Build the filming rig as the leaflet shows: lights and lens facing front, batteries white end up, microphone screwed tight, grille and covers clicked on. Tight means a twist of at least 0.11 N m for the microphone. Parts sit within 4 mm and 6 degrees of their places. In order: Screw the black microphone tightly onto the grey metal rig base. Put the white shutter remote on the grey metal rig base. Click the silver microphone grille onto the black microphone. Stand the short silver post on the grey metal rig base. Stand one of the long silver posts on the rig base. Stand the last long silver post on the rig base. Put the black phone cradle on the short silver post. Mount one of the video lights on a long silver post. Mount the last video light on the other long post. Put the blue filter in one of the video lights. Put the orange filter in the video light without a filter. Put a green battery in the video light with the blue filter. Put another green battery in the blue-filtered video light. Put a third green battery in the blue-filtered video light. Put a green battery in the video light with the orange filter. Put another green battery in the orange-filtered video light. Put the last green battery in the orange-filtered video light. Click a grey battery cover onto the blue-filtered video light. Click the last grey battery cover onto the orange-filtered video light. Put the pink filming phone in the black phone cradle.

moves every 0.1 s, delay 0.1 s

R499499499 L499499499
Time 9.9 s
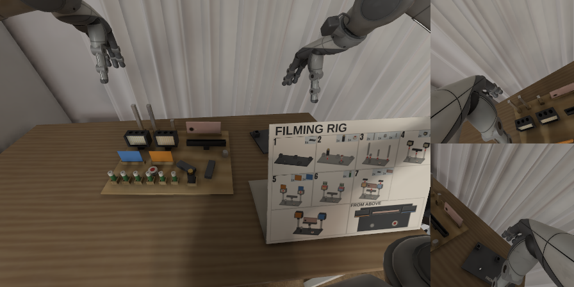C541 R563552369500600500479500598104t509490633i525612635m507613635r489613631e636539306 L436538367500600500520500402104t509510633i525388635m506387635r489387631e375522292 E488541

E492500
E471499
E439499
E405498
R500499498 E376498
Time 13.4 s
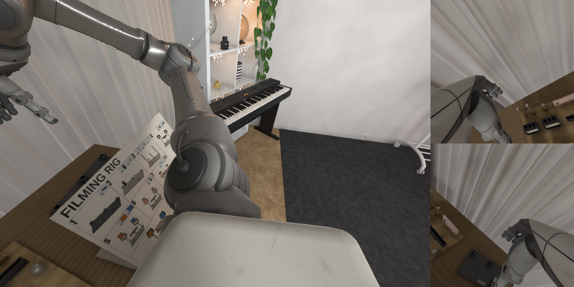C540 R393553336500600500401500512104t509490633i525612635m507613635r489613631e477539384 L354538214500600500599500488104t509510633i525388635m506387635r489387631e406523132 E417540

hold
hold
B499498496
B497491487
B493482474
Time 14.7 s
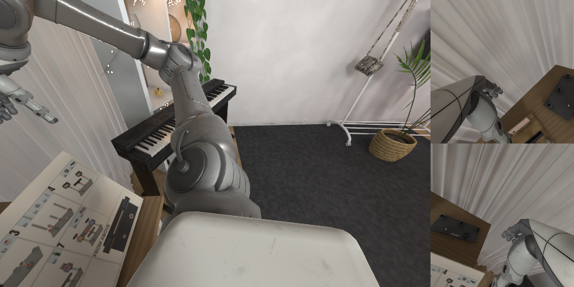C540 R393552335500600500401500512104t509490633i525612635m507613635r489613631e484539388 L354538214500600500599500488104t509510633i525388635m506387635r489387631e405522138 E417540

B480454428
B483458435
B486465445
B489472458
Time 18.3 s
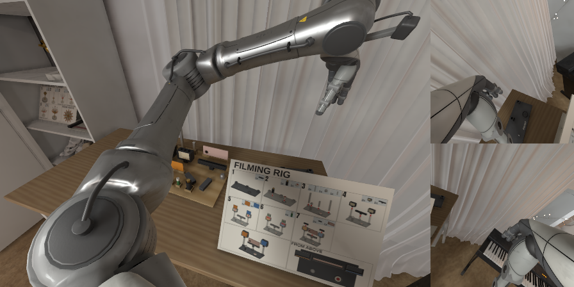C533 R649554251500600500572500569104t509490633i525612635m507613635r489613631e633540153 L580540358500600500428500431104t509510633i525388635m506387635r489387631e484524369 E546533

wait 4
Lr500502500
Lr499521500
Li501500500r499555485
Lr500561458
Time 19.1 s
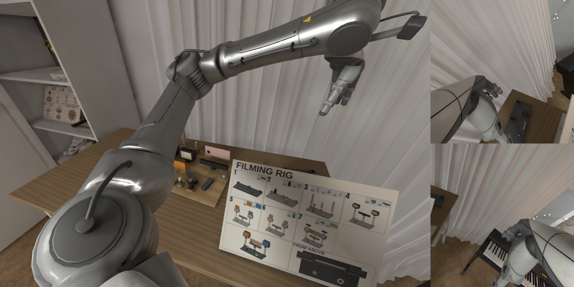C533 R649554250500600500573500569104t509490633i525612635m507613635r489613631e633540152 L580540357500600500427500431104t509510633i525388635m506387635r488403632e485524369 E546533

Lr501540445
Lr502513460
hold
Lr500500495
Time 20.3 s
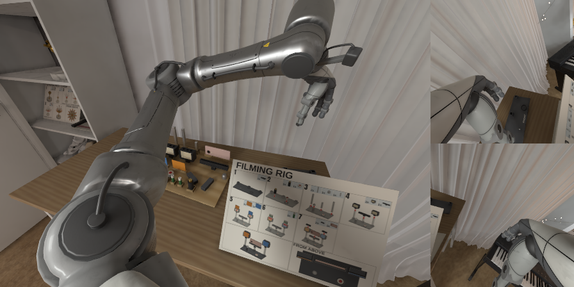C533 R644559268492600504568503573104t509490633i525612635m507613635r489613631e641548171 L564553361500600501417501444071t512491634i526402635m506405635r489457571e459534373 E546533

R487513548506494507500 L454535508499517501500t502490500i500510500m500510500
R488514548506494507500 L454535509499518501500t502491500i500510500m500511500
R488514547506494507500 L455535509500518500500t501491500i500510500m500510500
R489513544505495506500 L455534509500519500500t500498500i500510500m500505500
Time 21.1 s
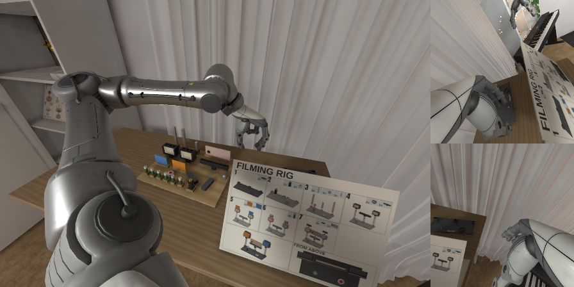C533 R635568304474596512557505582104t509490633i525612635m507613635r489613631e644558198 L529581369500600500400500490038t514477634i526422635m506423635r489457571e416533357 E546533

L455534509500519500500t500498500m500501500
L455534509500519500500t500502500i500501500m500498500r500500501
R501500498501500500500 L455535509500519501500t500501500
L455535509500518501500
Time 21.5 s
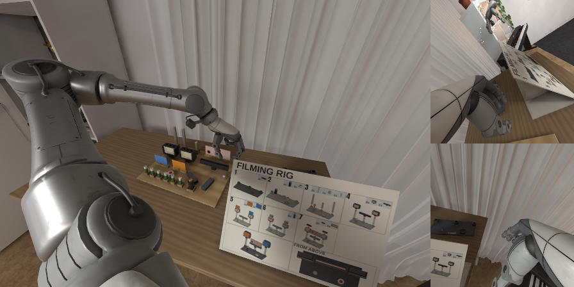C533 R635569306474596513556504583104t509490633i525612635m507613635r489613631e644559200 L509597374501600500402501521034t515474634i526423635m506425635r489456571e406524345 E546533

L455535509500518501500
L455535509500517501500
L455535509500515501500
L458533508500513501500
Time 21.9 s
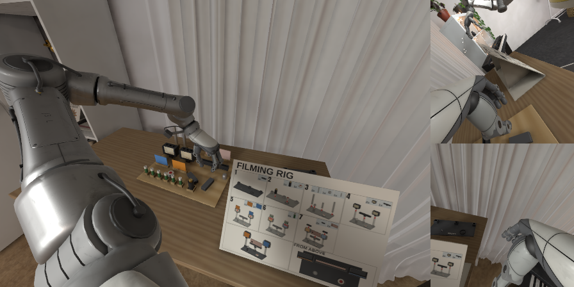C533 R635569306474595514556504583104t509490633i525612635m507613635r489613631e644559200 L490612378501600500410501543034t514475634i526424635m506424635r489457572e405524344 E546533

L464530506500511501500
L475524504500507502500
L485517502500504502500
R500500498 L493509499500502501500
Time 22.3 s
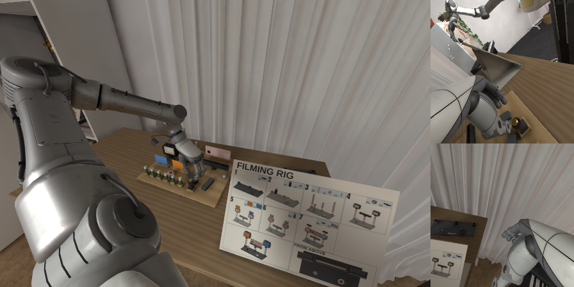C533 R635569306474595514556504583104t509490633i525612635m507613635r489613631e645559200 L477624381501600500416501555034t514475634i526424635m506424635r489457572e405526346 E546533

hold
hold
hold
hold
hold
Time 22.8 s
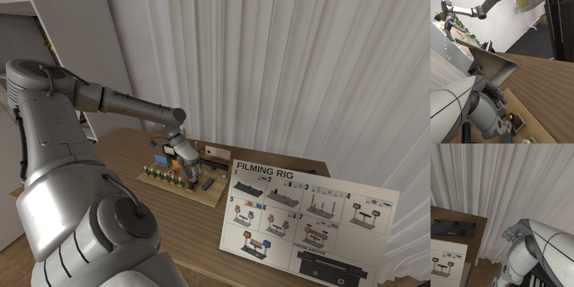C533 R635569306474595514556504583104t509490633i525612635m507613635r489613631e644559200 L476625381500600500417500556034t514475634i526424635m506424635r489457572e405526346 E546533

R500499497 L501499498
R500499496
L500498498
hold
L500499498
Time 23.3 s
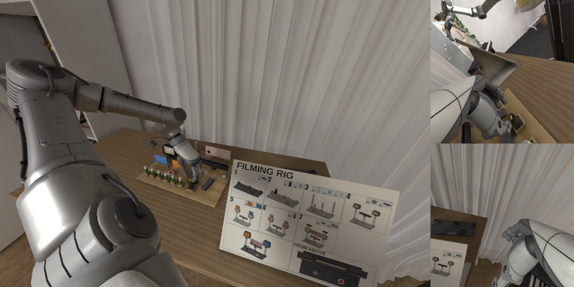C533 R635569306474595514556504583104t509490633i525612635m507613635r489613631e644559199 L476625381500600500417500556034t514475634i526424635m506424635r489457572e405526346 E546533

hold
L500506499
L499516501
L499522502
L499521501
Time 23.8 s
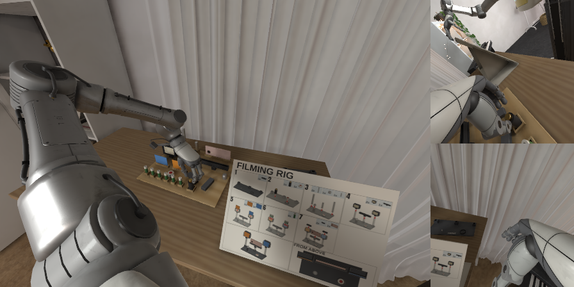C533 R635569306474595514556504583104t509490633i525612635m507613635r489613631e644559199 L476629382500600500417500556034t514475634i526424635m506424635r489457572e406530348 E546533

L499514500
L500506498
hold
hold
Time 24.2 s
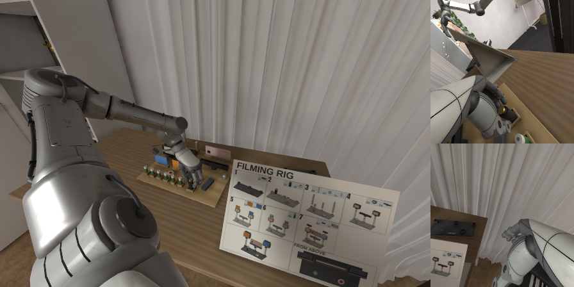C533 R635569306474595514556504583104t509490633i525612635m507613635r489613631e645559199 L476635382500600500417500556034t514475634i526424635m506424635r489457572e407532349 E546533

hold
Lt500498500i500503500m500503500
Lt501496500i500504500m500504500
Li500505500m500504500
Lt500497500i500505500m500504500
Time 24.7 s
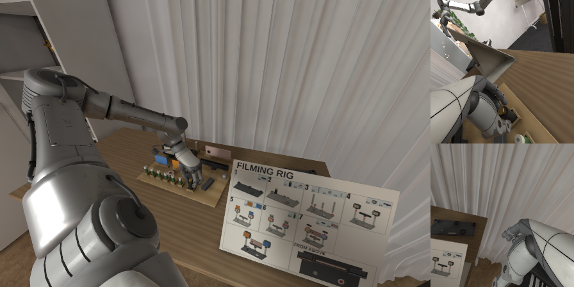C533 R635569306474595514556504583104t509490633i525612635m507613635r489613631e645559199 L476634382500600500417500556028t515472634i526427635m506427635r489457572e407532349 E546533

Lt500497500i500505500m500504500
Li500505500m500504500
Lt500497500i500505500m500504500
Lt500501500i500501500m500504500
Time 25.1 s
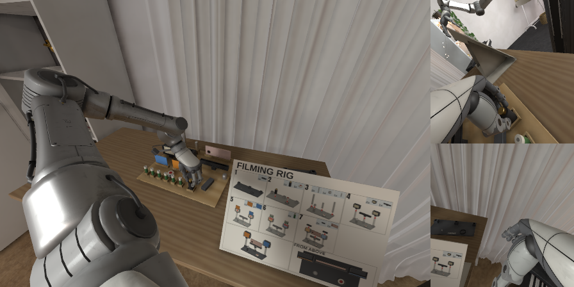C533 R635569306474595514556504583104t509490633i525612635m507613635r489613631e644559199 L476634382500600500417500556021t515470634i526432635m506431635r489457572e407532349 E546533

Lm500504500
Lt500499500i500502500m501500500
Lt501492499i499505499m500501499r500500499
Lt501488497i499506498m500503498r500500497
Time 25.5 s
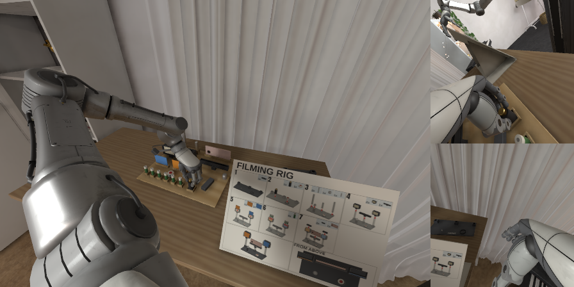C533 R635569306474595514556504583104t509490633i525612635m507613635r489613631e644559199 L476634382500600500417500556020t515470634i526434636m507434635r489457572e407532349 E546533

Lt501489497r500500497
Lt501489497i499506498m500504498r500500497
Lt501490498i499507498r500500497
Lt501490498r500500497
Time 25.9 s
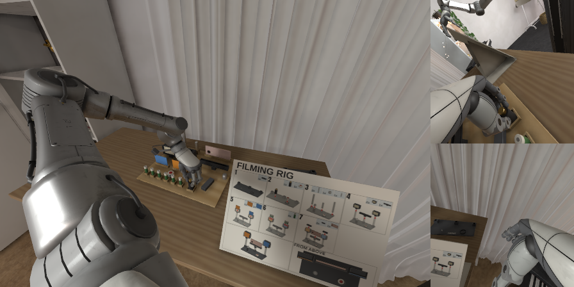C533 R635569306474595514556504583104t509490633i525612635m507613635r489613631e644559199 L476634382500600500417500556018t515468634i526434635m507434635r489456568e407532349 E546533

hold
Lt501490498m500504499r500499497
hold
Lt501490498r500499497
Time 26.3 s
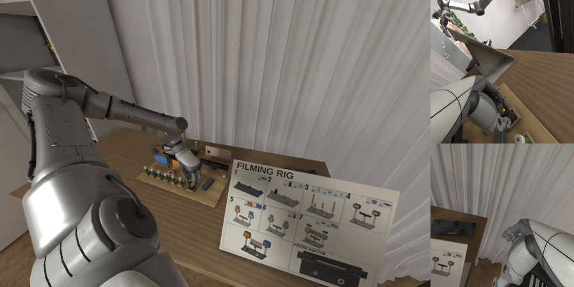C533 R635569306474595514556504583104t509490633i525612635m507613635r489613631e644559199 L476634382500600500417500556018t515469634i526435635m507434635r489456564e407532349 E546533

L500495499
L500488499t501490497r500499498
L500483498
L500481498
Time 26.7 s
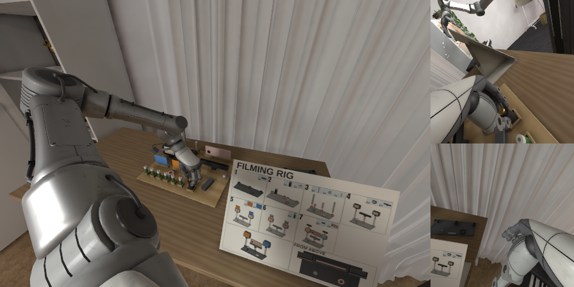C533 R635569306474595514556504583104t509490633i525612635m507613635r489613631e644559199 L476632382500600500417500556018t515469634i526435635m507434635r489455561e406529348 E546533

L500485499t501490497r500499499
L500492499
hold
hold
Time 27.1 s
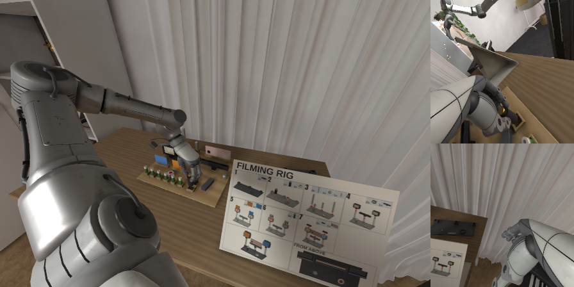C533 R635569306474595514556504583104t509490633i525612635m507613635r489613631e644559199 L476627382500600500417500556018t515469634i526435635m507434635r489454560e406528347 E546533

hold
L502491499
L507484501500499500500
L521484506500495500500
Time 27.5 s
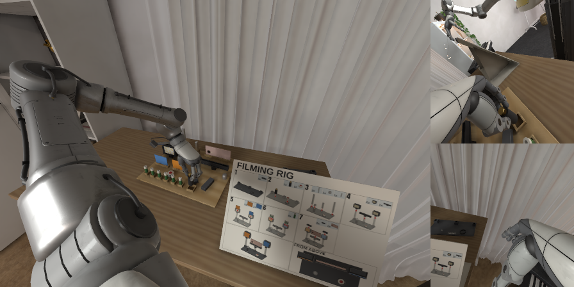C533 R635569306474596514556504583104t509490633i525612635m507613635r489613631e645559199 L477624383500600500417500555018t515469634i526435635m507434635r489454560e406527346 E546533

L536490510500490500500
L547496514500486500500
L552500515500483500500t501488497m499505498e518525524
L552502515501481500500t502487497i498508498
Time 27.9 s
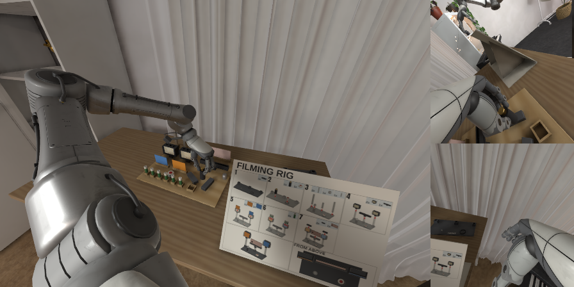C533 R635569306474596514556504583104t509490633i525612635m507613635r489613631e644559199 L494622388499600499408500539018t515468634i526435635m507435635r489454560e410534352 E546533

L550502514501480499500t502486497m500506498
L547502513501480499500t502486496
L545502512501480499500t502486496
L545502511502480499500t502486496
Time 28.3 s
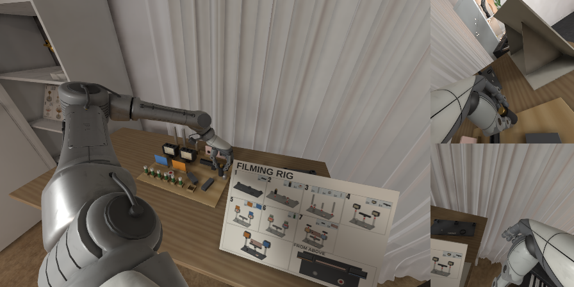C533 R635569306474596514556504583104t509490633i525612635m507613635r489613631e644559199 L514623395499600498401499512017t516468634i526434636m507435635r489454560e417542360 E546533

L545502509502480499500
L545502507502481499500
L545502506502481499500
L546503504501480499500
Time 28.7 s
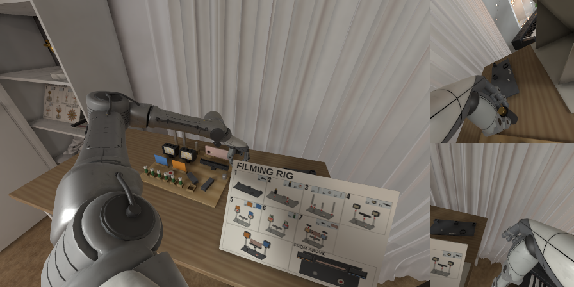C533 R635569306474596514556504583104t509490633i525612635m507613635r489613631e644559199 L532625399499600499401499484017t516468634i526434636m507435635r489454560e427550366 E546533

L548502501501480499500
L551502495501480500500
L552503490502481500500e547530514
L552503484502482499500e549530511
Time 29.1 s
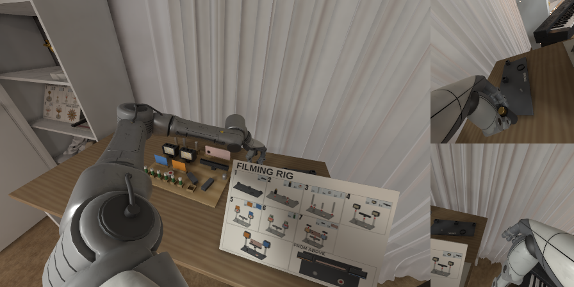C533 R635569306474596514556504583104t509490633i525612635m507613635r489613631e644559199 L553625398499600499410499457017t516468634i526434636m507435635r489454560e443560372 E546533

L549503481502484499500e550528508
L540505483501488500500
L528508486501492500500
L515509492
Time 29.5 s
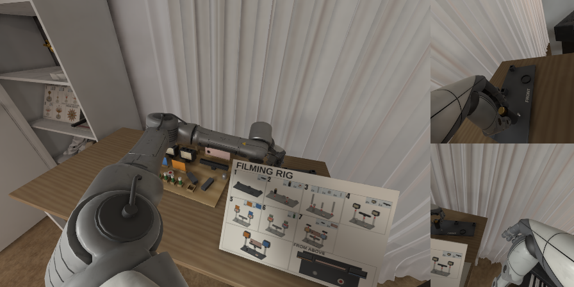C533 R635569306474595514556504583104t509490633i525612635m507613635r489613631e644559199 L568627393500600499418499443017t516468634i526434636m507435635r489454560e456567374 E546533

L506508495
hold
hold
hold
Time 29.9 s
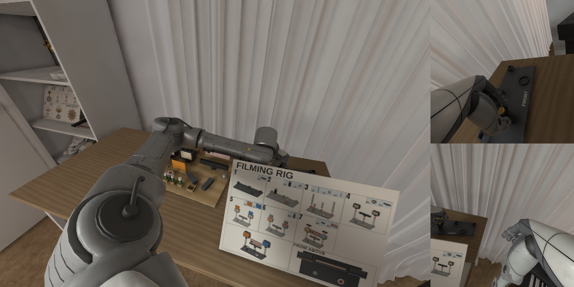C533 R635569306474596514556504583104t509490633i525612635m507613635r489613631e644559199 L571630391500600500419500441017t516468634i526434636m507435635r489454560e461571374 E546533

L500500499
L499501500500499499500
L498502500501499498500
L498503499501500498500
L499504499
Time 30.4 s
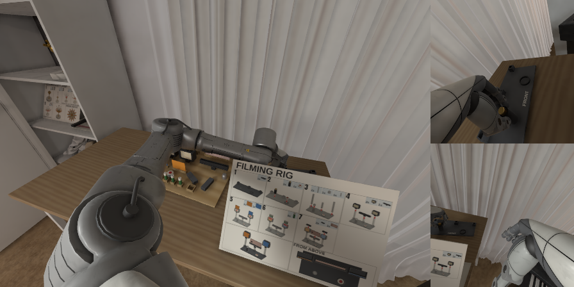C533 R635569306474595514556504583104t509490633i525612635m507613635r489613631e644559199 L571631392502600501420502440017t516468634i526434636m507435635r489454560e460572374 E546533

L500505499
L500505498
L500503498
Lt501489497
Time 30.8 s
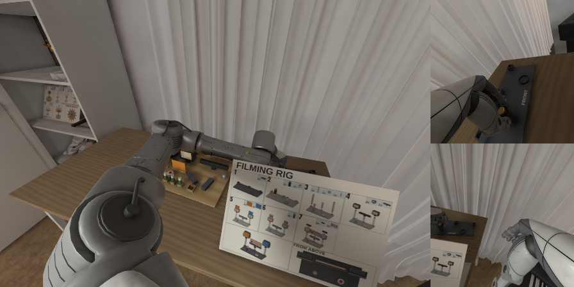C533 R635569306474595514556504583104t509490633i525612635m507613635r489613631e644559199 L571633392503600501420502441017t516468634i526434636m507435635r489454560e459574374 E546533

Lt501487497m499506497
Lt502487497i499509497
L499501500t501490498i499507498m500505498
L494503506500500502500t500497499i499502499m500501499
L488504511499500503500t500500499i499499500m500499500
L484503508t500501500i499500500
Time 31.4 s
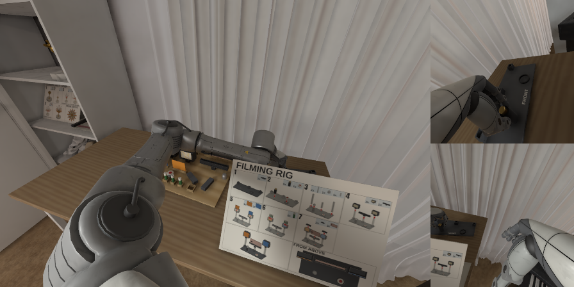C533 R635569306474595514556504583104t509490633i525612635m507613635r489613631e644559200 L570633393501600500419501441018t516468634i527432636m507436634r489454560e459573374 E546533

L487500497i499501499m501497501
L498498487t500502500i500502499
L509498481t499503500i500503499m500496501
L515498476t499505500i500502498m500493500r500501503
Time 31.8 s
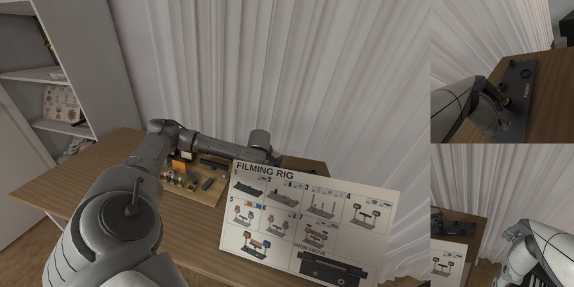C533 R635569306474596514556504583104t509490633i525612635m507613635r489613631e644559199 L568634392500600500420500440027t515470634i526422637m507432635r489454560e458573373 E546533

L514499477t499503500i499505497r500501506e517506500
L516499491t500501500i499504497r500501506e521502501
L516499508t500499500i500500499r500501506
L506499515500500500500i500499501m500503499r500502505
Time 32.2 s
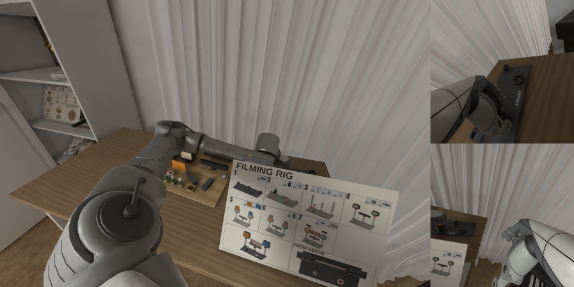C533 R635569306474596514556504583104t509490633i525612635m507613635r489613631e644559199 L574634390500600500420500441030t515473634i526428634m507426635r489455567e464574374 E546533

L494499513m500501500
L488499514
L489500514t501495500r500500501
L485500505t501495500
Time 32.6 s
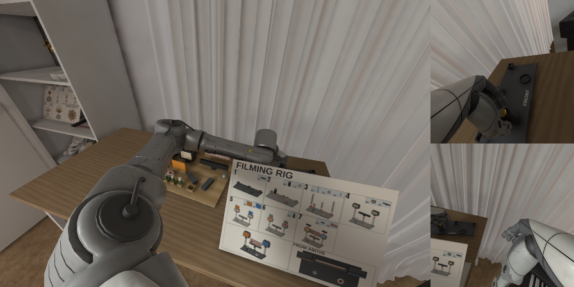C533 R635569306474596514556504583104t509490633i525612635m507613635r489613631e644559199 L571634395500600500420500440031t514474634i526426635m507426635r489457571e462573374 E546533

L480499493
L490498484t500500499
L505499481t500501500
L515500478
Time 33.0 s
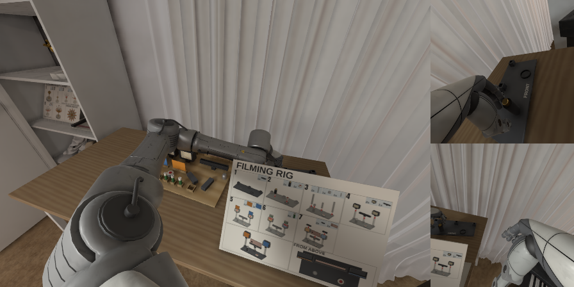C533 R635569306474596514556504583104t509490633i525612635m507613635r489613631e644559199 L568634392500600500420500440032t515472634i525421636m507426635r489457571e458573374 E546533

L515500478i500507499
L516499492i500506499
L516500508i500501500m500505499
L506499515i500499500e511498501
